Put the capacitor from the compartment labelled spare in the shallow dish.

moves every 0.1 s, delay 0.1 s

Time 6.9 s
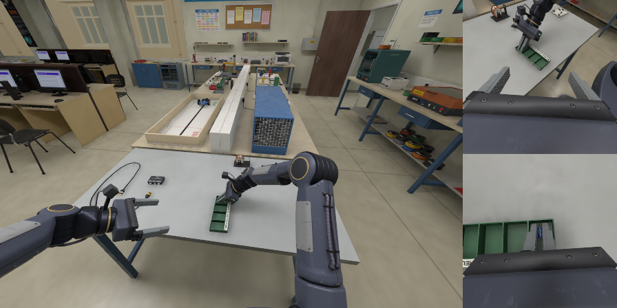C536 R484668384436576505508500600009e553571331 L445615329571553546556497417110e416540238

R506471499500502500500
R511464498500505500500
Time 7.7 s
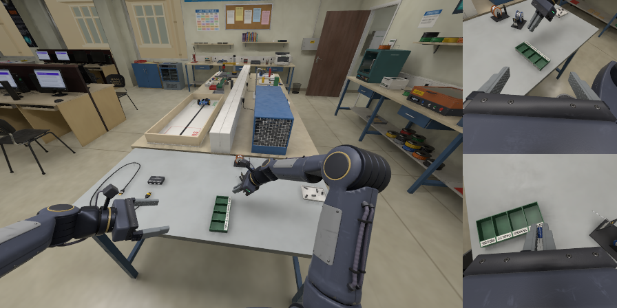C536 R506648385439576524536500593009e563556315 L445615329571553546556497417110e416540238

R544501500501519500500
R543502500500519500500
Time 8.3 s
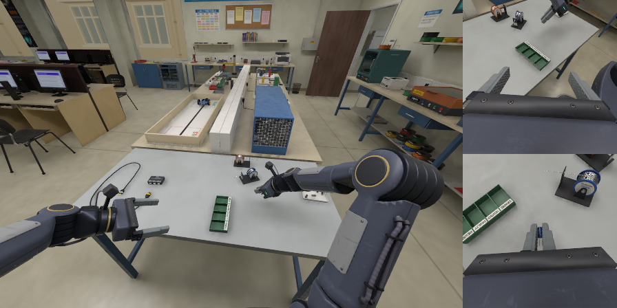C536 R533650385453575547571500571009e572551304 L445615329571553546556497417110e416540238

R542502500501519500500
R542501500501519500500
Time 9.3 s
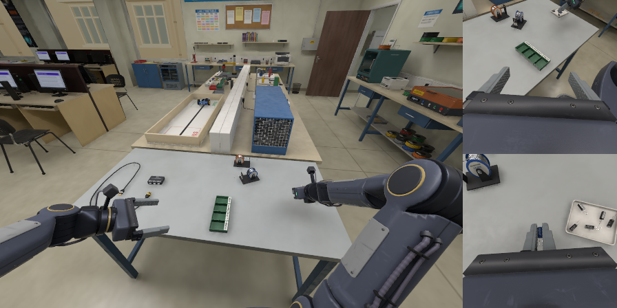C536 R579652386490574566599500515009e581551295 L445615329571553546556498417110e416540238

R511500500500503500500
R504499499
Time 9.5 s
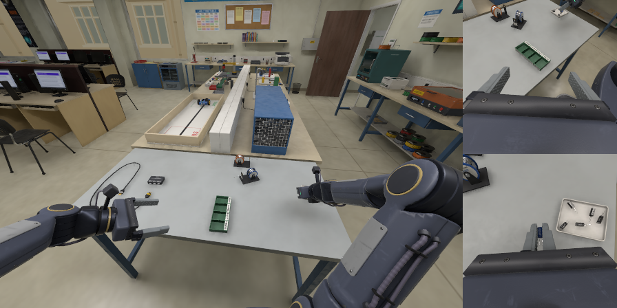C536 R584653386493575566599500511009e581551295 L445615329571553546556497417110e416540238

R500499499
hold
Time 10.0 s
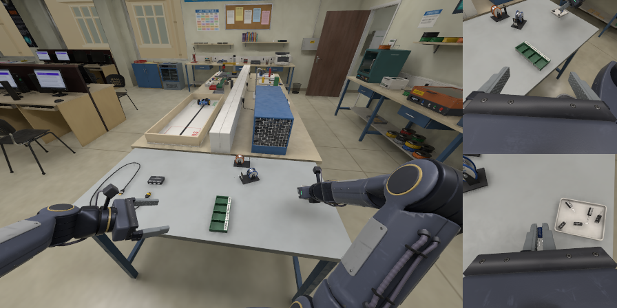C536 R584653386493575566599500511009e581551295 L445615329571553546556498417110e416540238

R522503516501509500500
R529504521500514500500
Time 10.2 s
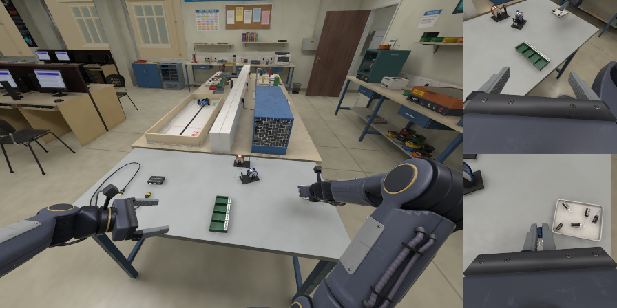C536 R586653388495575567600500507009e581552296 L445615329571553546556498417110e416540238

R531505523500517500500
R530505523500518499500
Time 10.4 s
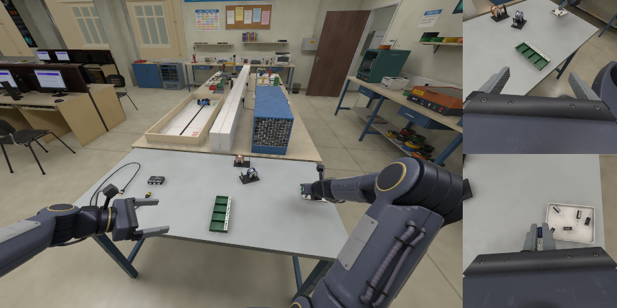C536 R592654392501575567600500498009e580553301 L445615329571553546556498417110e416540238

R532507523500519499500
R529508523500517500500
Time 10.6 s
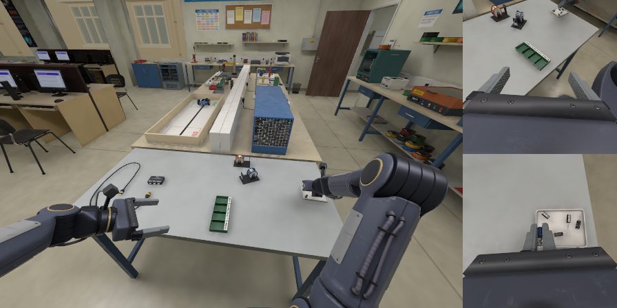C536 R599656397510575566599500485009e576555307 L445615329571553546556498417110e416540238

R525512519501515500500
R520516515501512499500
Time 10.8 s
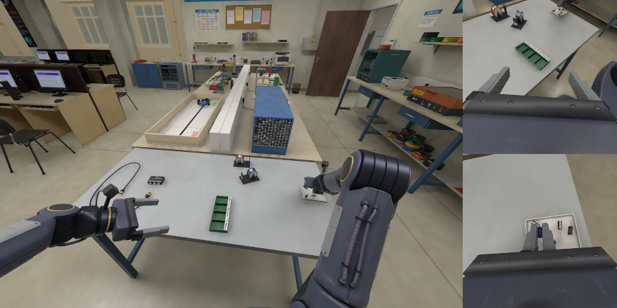C536 R605657402517575564596500474009e571558314 L445615329571553546556498417110e416540238

R512516507500507499500
R505514502
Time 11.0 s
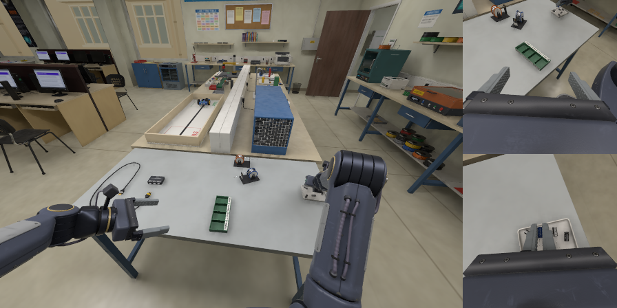C536 R609661405523574563594500465009e568562320 L445615329571553546556498417110e416540238

R501511499
R500511499
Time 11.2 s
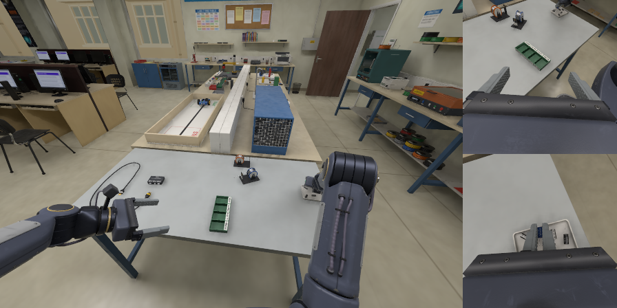C536 R611664406525575562593500463009e569565322 L445615329571553546556497417110e416540238

hold
hold
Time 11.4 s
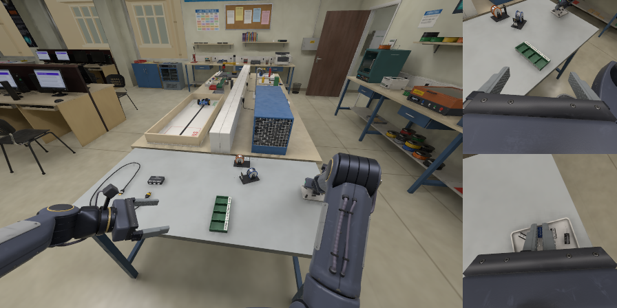C536 R611666406525575562593500463009e571566322 L445615329571553546556498417110e416540238

hold
hold
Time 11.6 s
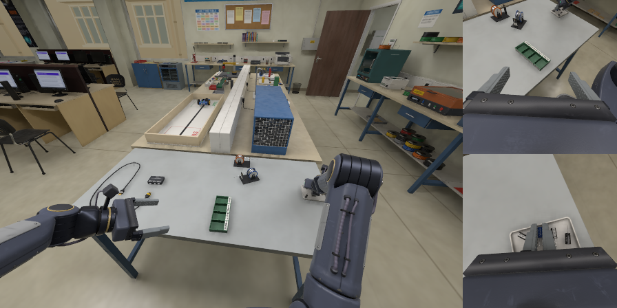C536 R611667406525575562593499463009e572566322 L445615329571553546556498417110e416540238

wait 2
R499500499
hold
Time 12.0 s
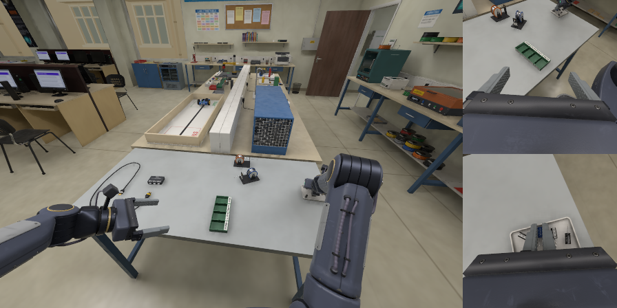C536 R611667406525575562593500463009e572566322 L445615329571553546556498417110e416540238

R499500498
hold
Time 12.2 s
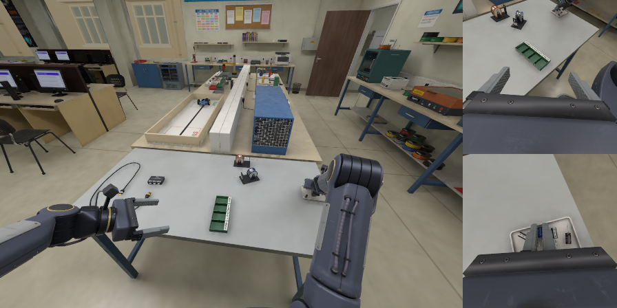C536 R610667406525575562593500463009e572566322 L445615329571553546556498417110e416540238

hold
hold
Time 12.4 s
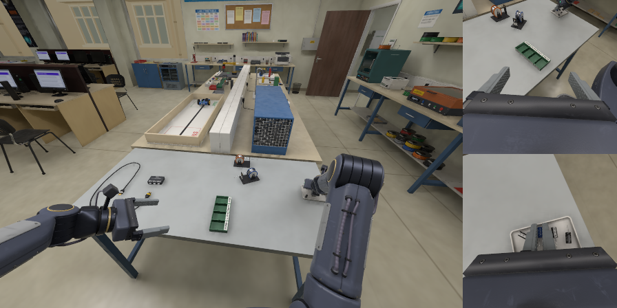C536 R610667406525575562593500463009e572566322 L445615329571553546556498417110e416540238

R500499499501500500514
R500499499501500500505
hold
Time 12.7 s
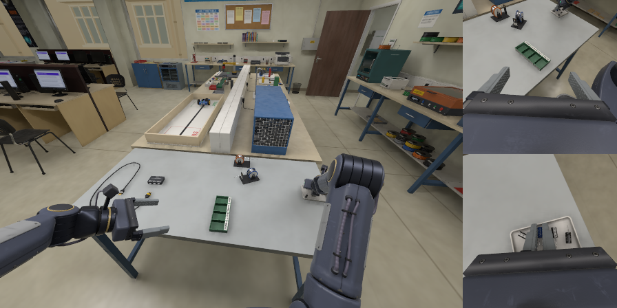C536 R610667406525574562593500463009e573566321 L445615329571553546556497417110e416540238

hold
hold
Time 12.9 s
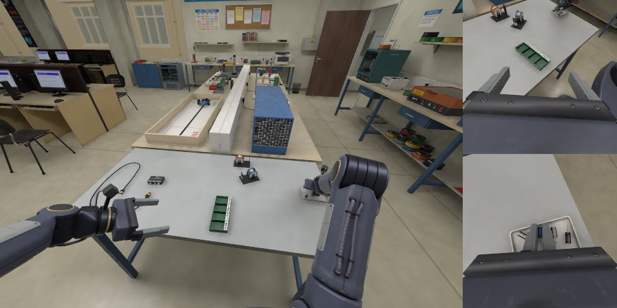C536 R610667406525574562593500463009e574566321 L445615329571553546556498417110e416540238

hold
hold
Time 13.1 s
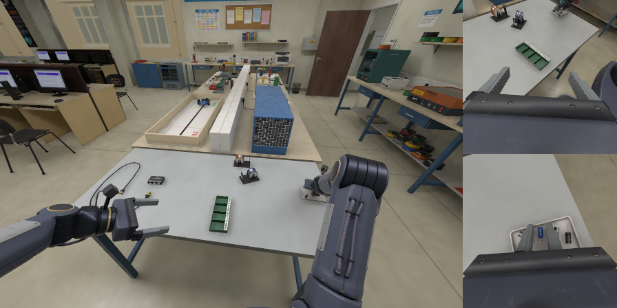C536 R610667406525574562593500463023e574566321 L445615329571553546556498417110e416540238

hold
R499496499
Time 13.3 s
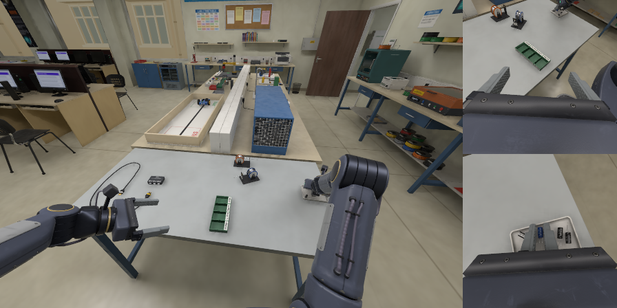C536 R610667406525574562593500463014e574566321 L445615329571553546556498417110e416540238

R499490499
R499481497
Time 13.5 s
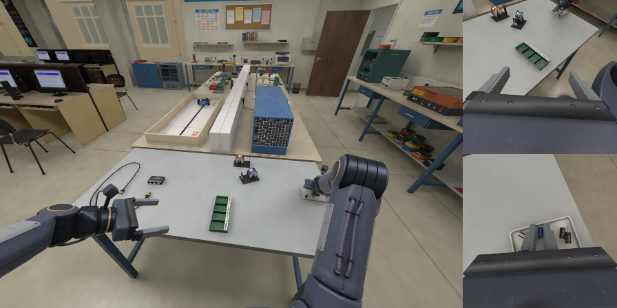C536 R610667406525574562593500463014e573566321 L445615329571553546556498417110e416540238

R498473494
R495466487500500500540
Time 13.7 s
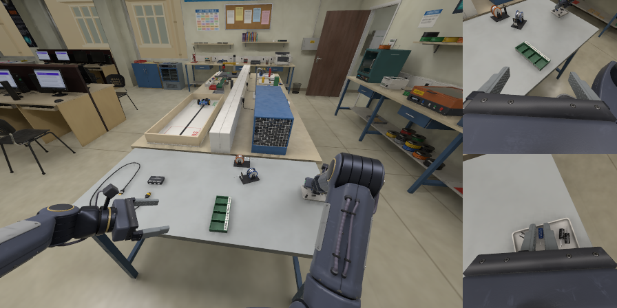C536 R610664406525574562593500463014e570564320 L445615329571553546556498417110e416540238

R491462477500500500540
R488461468500500500540
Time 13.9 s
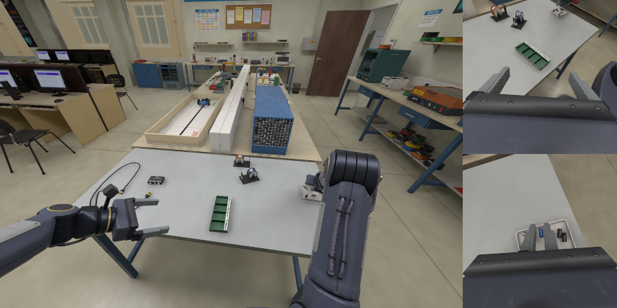C536 R609657404525574562593500463014e565560318 L445615329571553546556498417110e416540238

R485462462500500500540
R485465462499500500540
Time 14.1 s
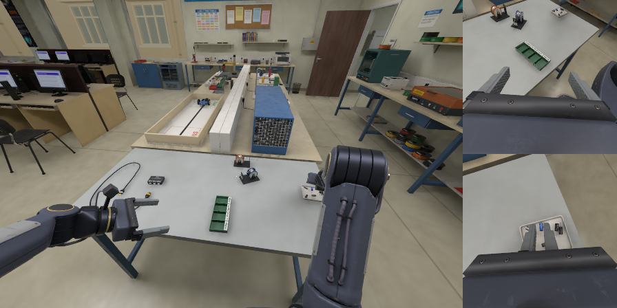C536 R607649398525574562593500463014e561553312 L445615329571553546556497417110e416540238

R486469464499500500540
R488475471500500500540
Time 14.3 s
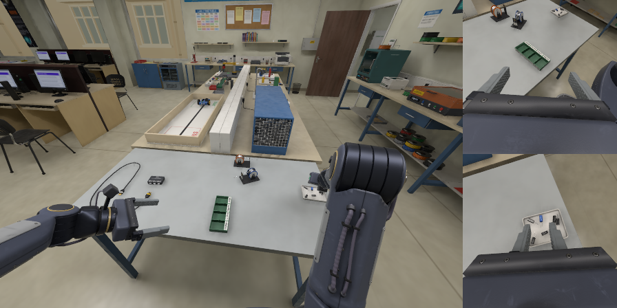C536 R604642390525574562593500463041e557547304 L445615329571553546556498417110e416540238

R492481478500501500540
R496488487500501500540
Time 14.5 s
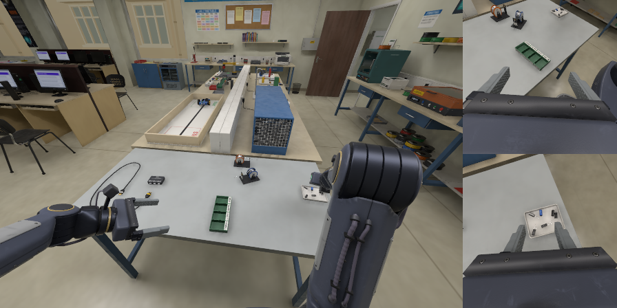C536 R601636384525574562593500463054e554543297 L445615329571553546556497417110e416540238

R498495495499500500540
R500499498500500500540
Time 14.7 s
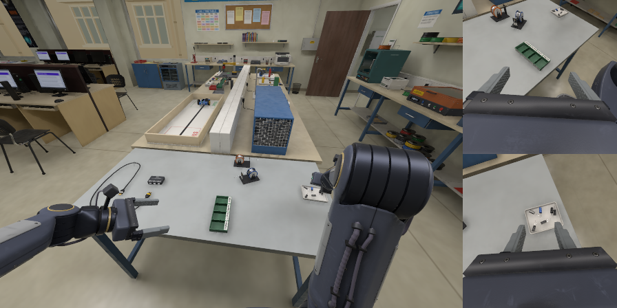C536 R600634381525574562593500462054e552541294 L445615330571553546556497417110e416540239

R500499499500500500540
R500499499500500500529
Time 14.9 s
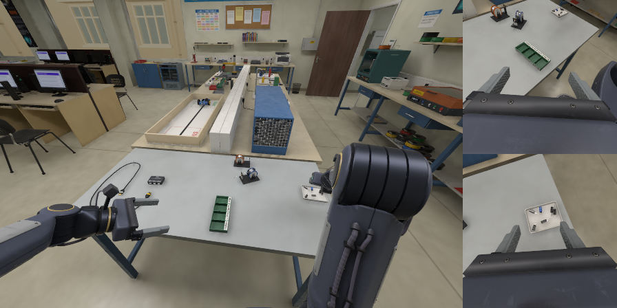C536 R600634381525574562593500463081e552541293 L445615329571553546556497417110e416540238

R500499499
hold
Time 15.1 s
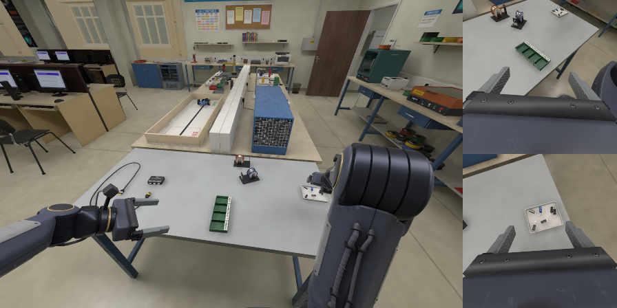C536 R600633381525574562593500463094e552541293 L445615329571553546556498417110e416540238

hold
hold
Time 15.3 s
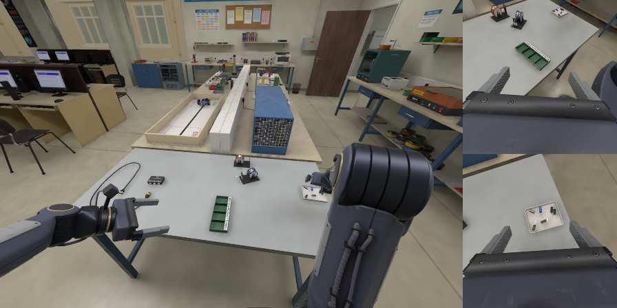C536 R600634381525574562593500463110e552541293 L445615329571553546556497417110e416540238

hold
hold
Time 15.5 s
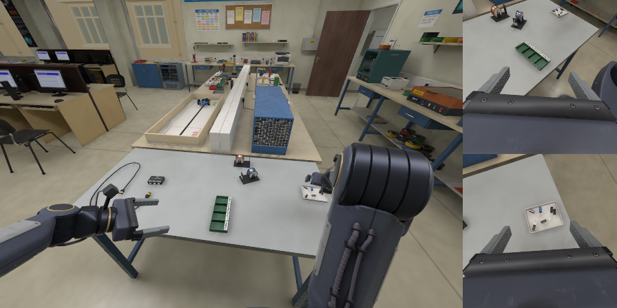C536 R600634381525574562593500463110e552541293 L445615329571553546556497417110e416540238

hold
hold
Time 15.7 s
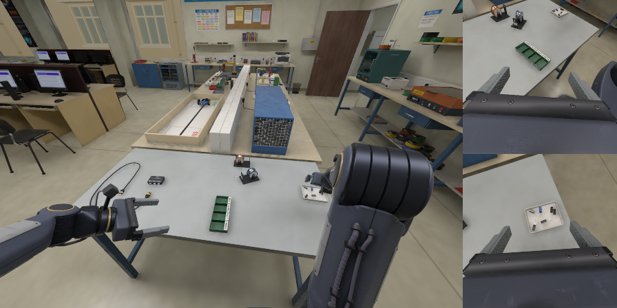C536 R600634381525574562593500463110e552541293 L445615329571553546556497417110e416540238

hold
hold
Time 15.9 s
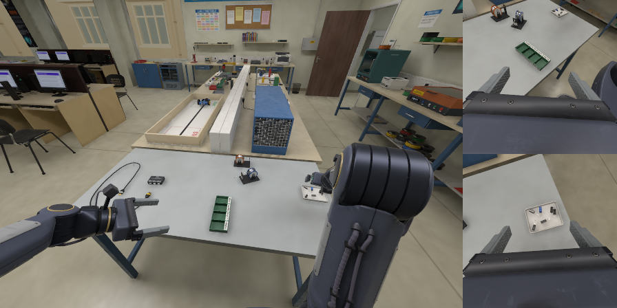C536 R600634381525574562593500463110e552541293 L445615329571553546556498417110e416540238

hold
hold
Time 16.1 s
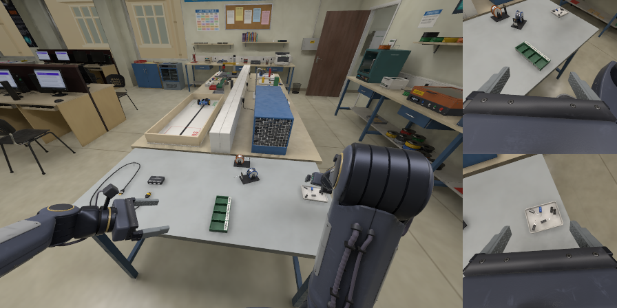C536 R600634381525574562593500463110e552541293 L445615329571553546556497417110e416540238

done
